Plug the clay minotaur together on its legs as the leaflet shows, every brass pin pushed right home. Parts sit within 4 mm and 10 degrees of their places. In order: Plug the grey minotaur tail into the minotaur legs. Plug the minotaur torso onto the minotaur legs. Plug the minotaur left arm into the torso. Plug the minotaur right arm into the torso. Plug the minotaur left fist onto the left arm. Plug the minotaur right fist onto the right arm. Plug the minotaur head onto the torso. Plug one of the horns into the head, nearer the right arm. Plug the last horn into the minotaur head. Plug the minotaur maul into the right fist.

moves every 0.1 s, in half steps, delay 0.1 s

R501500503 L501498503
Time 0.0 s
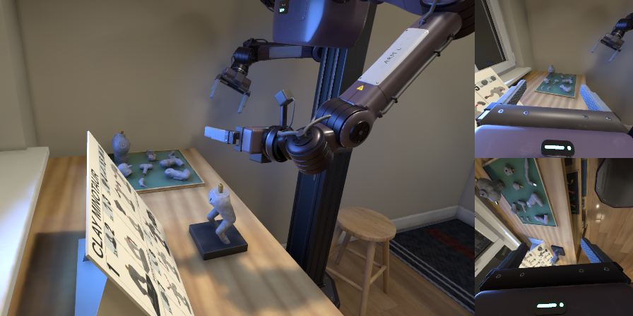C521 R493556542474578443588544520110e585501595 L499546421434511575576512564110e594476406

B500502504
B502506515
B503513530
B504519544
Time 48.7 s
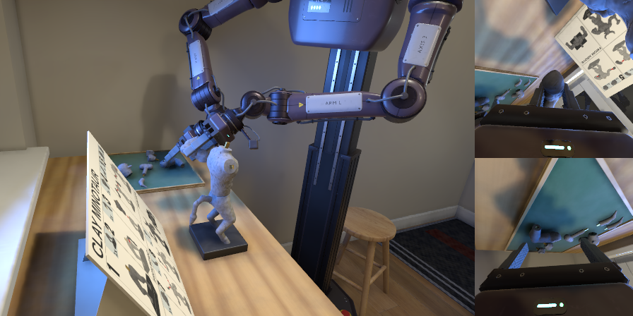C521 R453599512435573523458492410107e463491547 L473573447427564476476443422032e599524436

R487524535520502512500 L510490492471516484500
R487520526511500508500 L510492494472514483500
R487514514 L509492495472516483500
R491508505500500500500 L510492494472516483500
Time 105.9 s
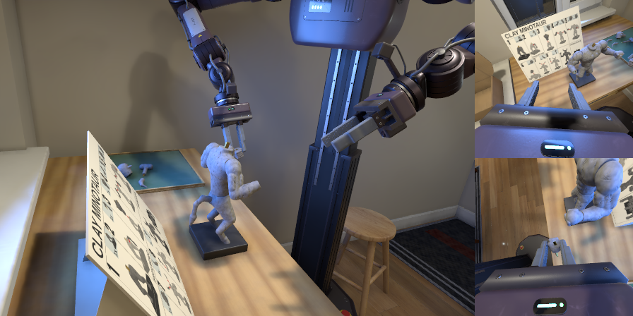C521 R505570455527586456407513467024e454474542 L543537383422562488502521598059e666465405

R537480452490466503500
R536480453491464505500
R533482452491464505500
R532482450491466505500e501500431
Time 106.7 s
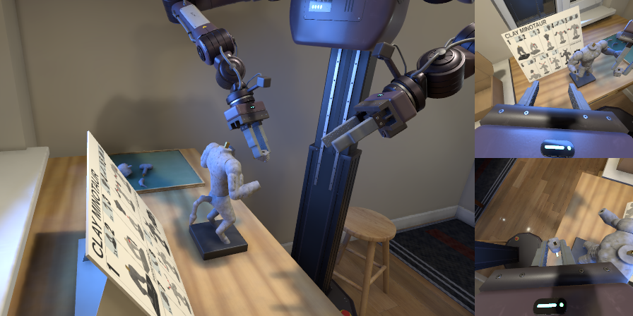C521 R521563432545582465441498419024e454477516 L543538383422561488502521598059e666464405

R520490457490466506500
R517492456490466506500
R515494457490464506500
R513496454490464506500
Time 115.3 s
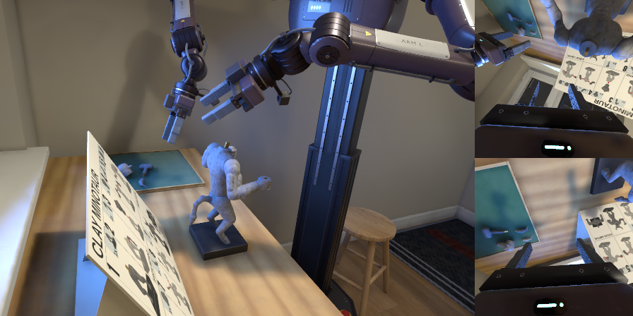C521 R454571465471590468535479409091e453461546 L483536422423562512517538409059e612502401

R443558566498498529500e512526525 L478514539515502498500
R443556566499498530500e511536512 L490508524509502500500
R443554566499500530500e510542501 L499502510
R445556565499500530500e509546491 L501500502
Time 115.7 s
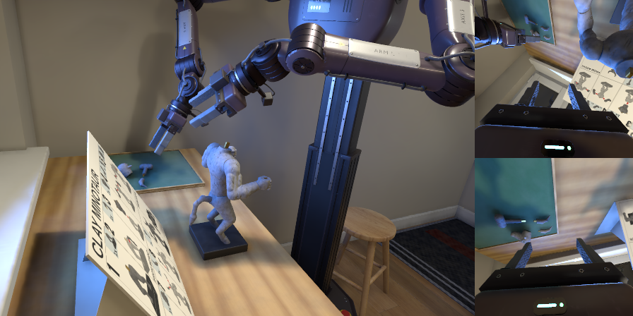C521 R440584481452581468540488409091e456467553 L477540431424562521516549414059e605505405

R444556563499498530500e509552483
R445556558499498528500e512560477
R450552542498500522500
R458544523499500514500 L504498500
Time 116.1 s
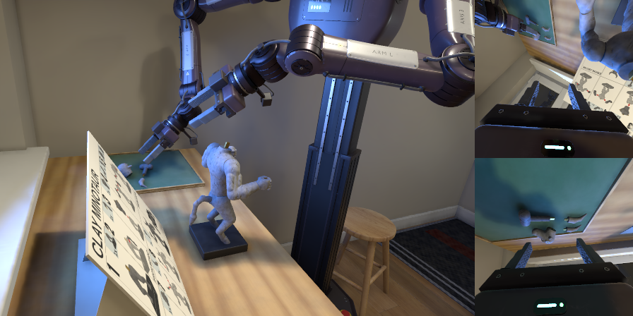C521 R427597496435569468542498409091e458479550 L476541432424562521516549414059e604505405

R472530507499500507500
R484516495
R494506494
R501500497
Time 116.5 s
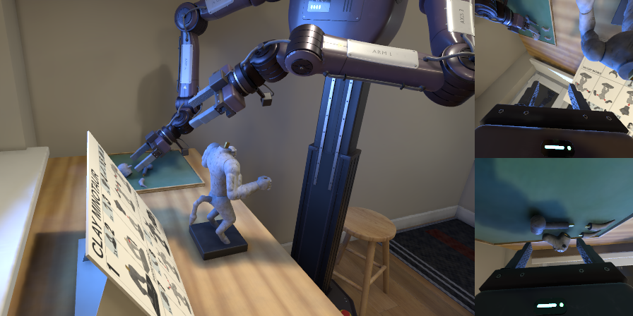C521 R419604499431564468542500409091e460486545 L476541431424562521516549414059e604505405

hold
R502498499
hold
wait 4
R506498499
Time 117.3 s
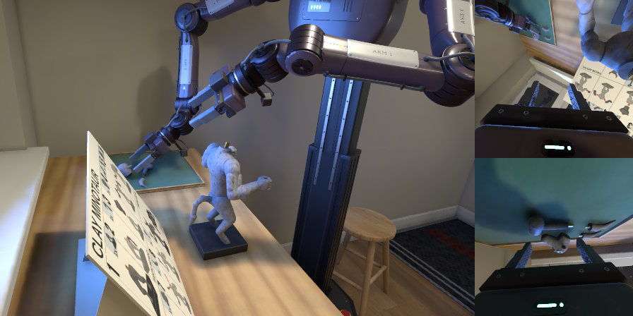C521 R419605498431564468542500409091e460486545 L476541431424562521516549414059e604505405

R507498496
hold
hold
R500498500
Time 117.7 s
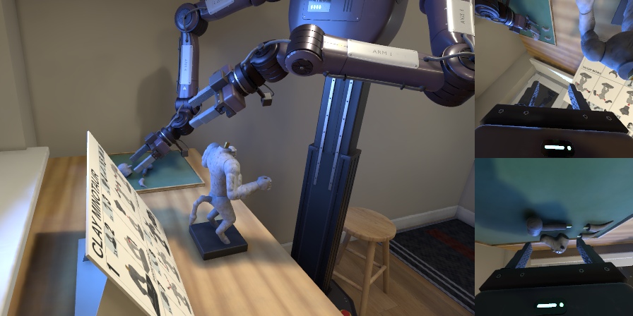C521 R420605498431564468542500409091e460486545 L476541431424562521516549414059e604505405

R494504494
R489512488
R485518485
R483518489501500502500
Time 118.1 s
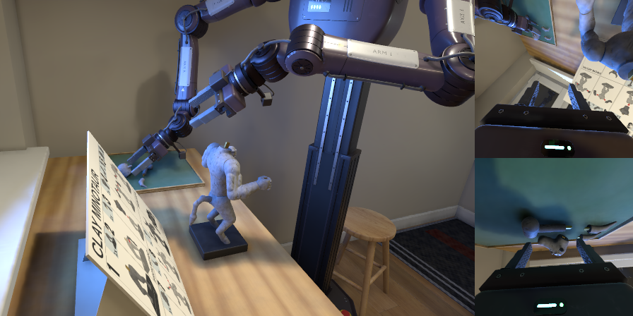C521 R417607496431564467542500409091e460488543 L476540431424562521516549414059e604505405

R487512493
R491508496
hold
R500498500
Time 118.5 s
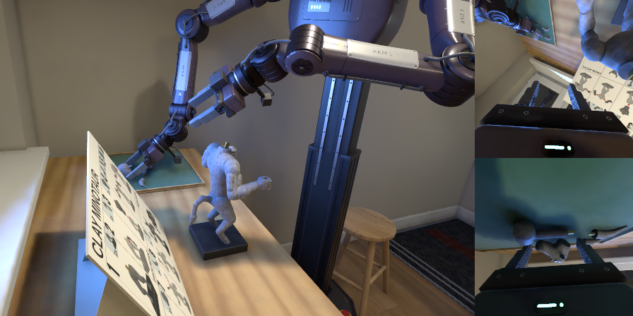C521 R414610494430564468542500409091e461491540 L476540431424562521516549414059e604505405

hold
R502498499500500500460
R502498499500500500460
R503496501500500500460
R503496501
R503498501498500501460
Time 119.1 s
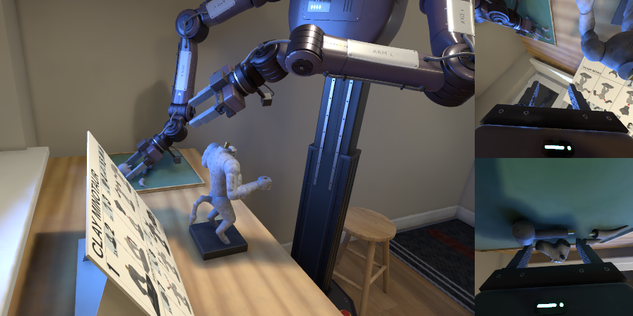C521 R414610494430564468542500409081e461491540 L476541431424562521516549414059e604505405

R503498501498500501460
R504498500500500500490
R504498500500500500490
R503490501500500500490
R503478501
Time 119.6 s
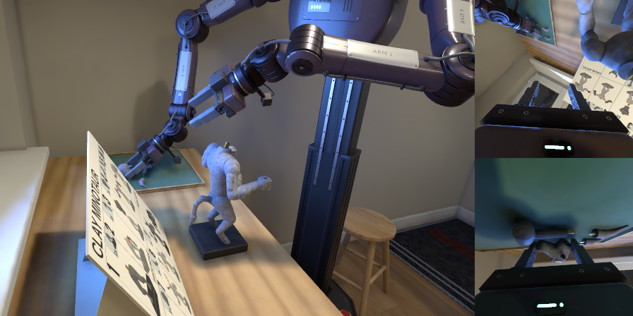C521 R414610494430564467542500409067e462491540 L476541431424562521516549414059e604505405

R500462500
R503452501
R503456501
R502470499
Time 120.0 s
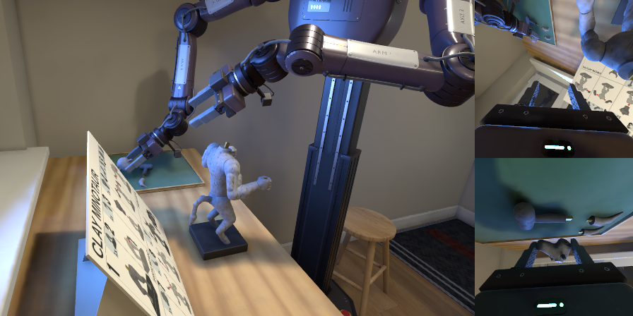C521 R414603494430564468542500409067e459485544 L476541431424562521516549414059e604505405

R502482499
hold
R503496501
hold
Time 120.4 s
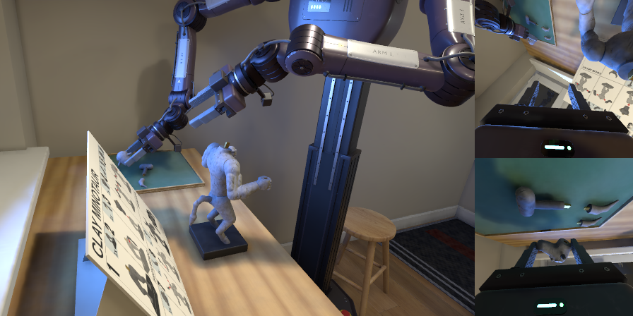C521 R414599494430564467542500409067e459482547 L476541431424562521516549414059e604505405

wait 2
R503498501479518491500 L509500488496500500500
R503498501457540480500 L518502471489500501497
R503496501444550474500 L528504452480502502500
R504496500439556472500e505506509 L536506437471502502500
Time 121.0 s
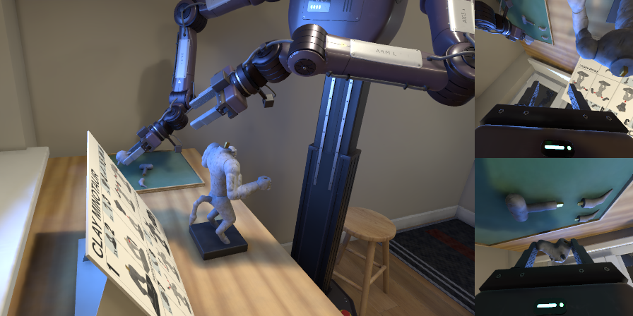C521 R414599494430564468528482406067e459483548 L478541428424562518516546412059e606504404

R503496501438560470500 L540508428468500500500
R503498501435560470500 L542510427468500500500
R503498501435560470500 L541508425467502498500
R503498501435558470500 L542508424466502496500
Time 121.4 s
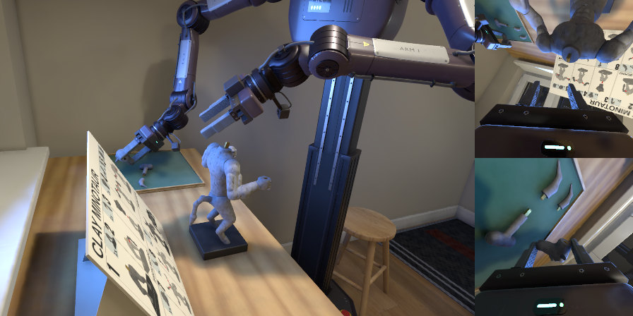C521 R414599494430564468478438424067e461484551 L486543413424565504515524404056e615501400

R503498501435558470500 L542508424466502496500
R503498501435560470500 L541510425466500496500e531474485
R502496499435560470500 L536512425470500496500
R502498499438558470500 L530514431474502494500
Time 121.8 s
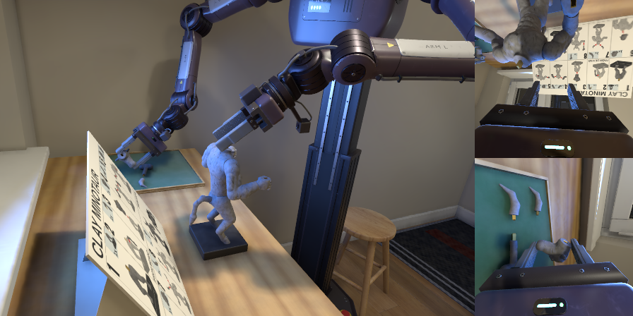C521 R414599494431564467438424481067e463486554 L494545396426566488514497401056e623496397

R503498501444552474500 L516518446481500495500
R506496499451544477500e504504503 L499520462490500499500
R513490486467526482500 L491520480496500500500
R519482469482508487500 L489514492
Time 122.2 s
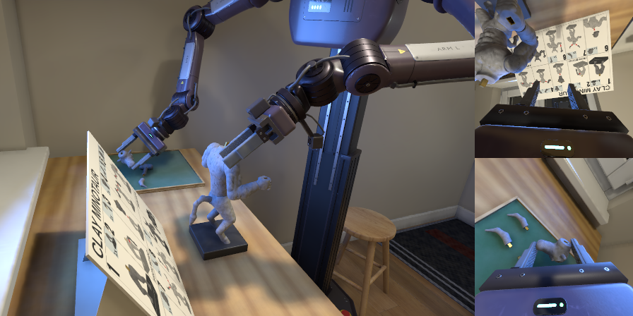C521 R414599494431564467428439534067e465487556 L498549384428566479513483402056e625494396

R533470448483502486500 L495506498
R544460430478502480500
R550454422474500478500
R552452416475500475500
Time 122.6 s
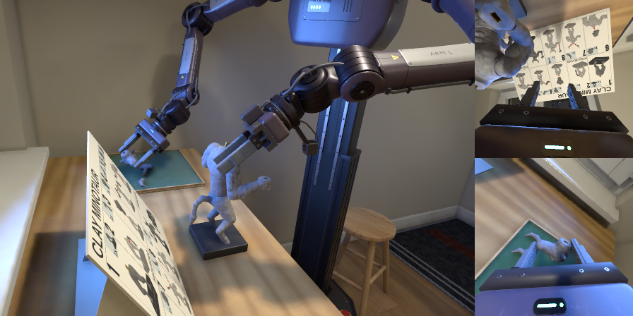C521 R421593483437567460424459551067e464484557 L495551382428566478513482403056e623495396

R552452416477502474500
R552454416477500474500
R553456418478500473500e490496487 L503500501
R555454417478502473500e490498483
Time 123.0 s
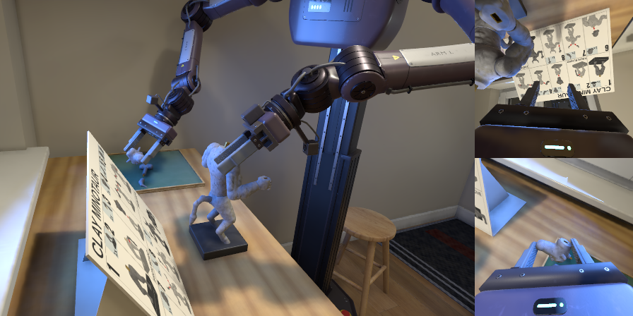C521 R432583464451569447419485557067e463482558 L495551382428566478513482403056e623495396

R555456417479502470500
R556458416481500469500
R555460414482500471500
R555462414482502471500
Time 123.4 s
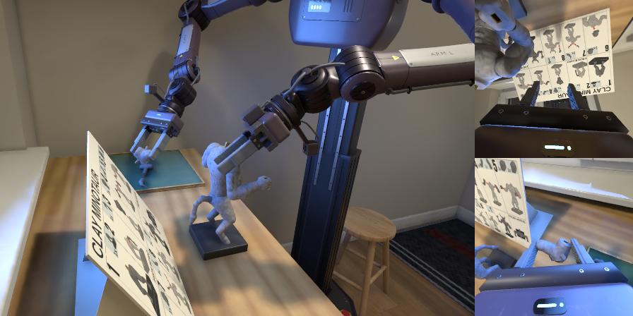C521 R444574445466569437419513558067e461483554 L496552382428566478513482403056e623495396

R555464414483502469500
R555466414484500468500
R555468414487500468500e500528447
R557470413487500468500e502528442
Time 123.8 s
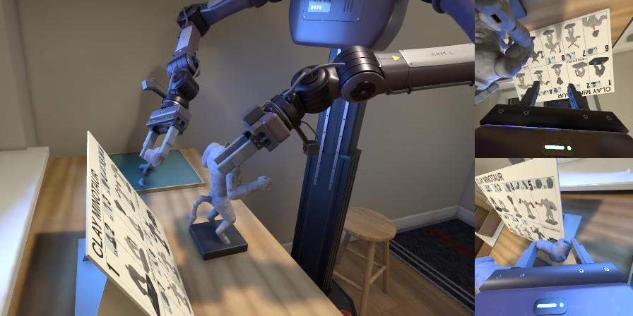C521 R455566426481567428426539555067e461489546 L496552382428566478513482403056e623495396

R557472413489500467500e507532439
R560474414488500466500e511532437
R560474414490500465500
R558476415491498466500
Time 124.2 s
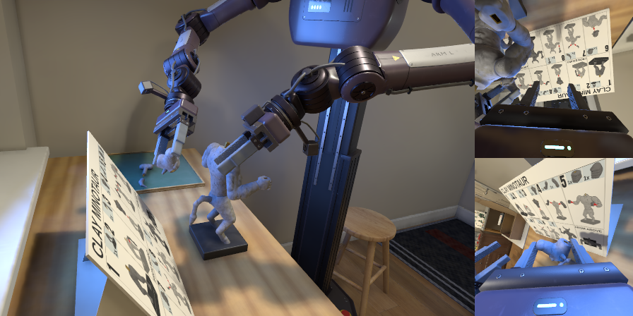C521 R468561406498562422440562551067e463495533 L496552382428566478513482403056e623495396

R556476416493498467500
R554478420494500469500
R546480431496500472500e521512431
R539484446496498477500e518504442
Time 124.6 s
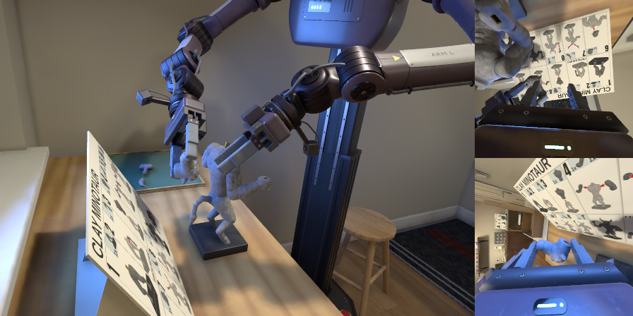C521 R479556389512557419456576547067e468501518 L496552382428566478513482403056e623495396

R525486463496498484500e513504458
R516490480498498492500
R508494493500500496500
hold
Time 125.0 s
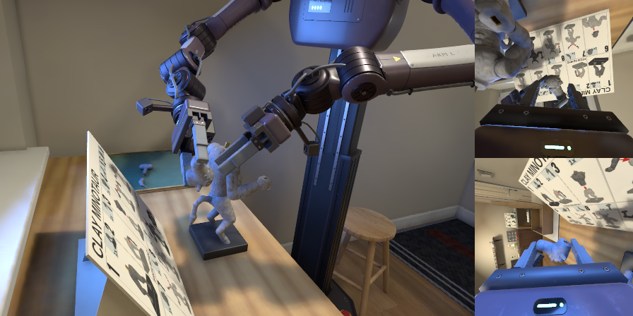C521 R486554377522553418467583545067e470502509 L496552382428566478513482402056e623495396

hold
hold
R501498502
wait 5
R500498504 L500498504
hold
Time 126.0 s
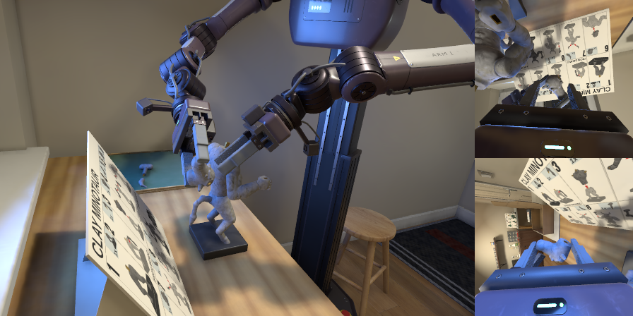C521 R486553377522552418469584545067e470502509 L496552382428566478513482403056e623495396

R500498504
hold
hold
L493508499
L484518495
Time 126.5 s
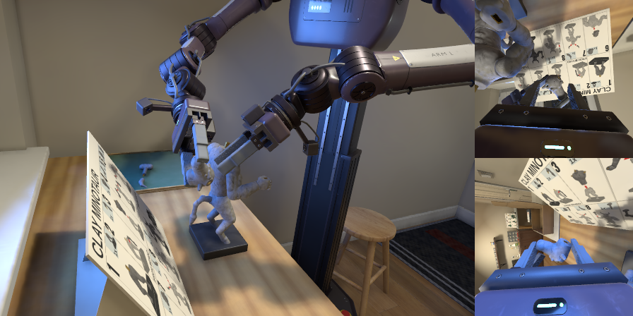C521 R486553377522552418469584545067e470502509 L496552382428566478513482403056e623495396

L479522496
L479520496
L484514495
L490508499
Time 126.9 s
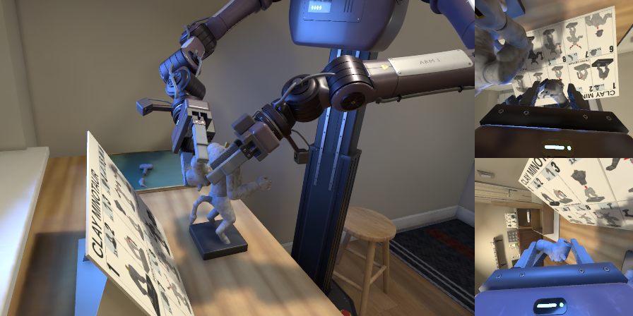C521 R486553377522552418469584545067e470502509 L491556380428566478513482402056e618497397

L496504500
hold
hold
L502498503501500502460
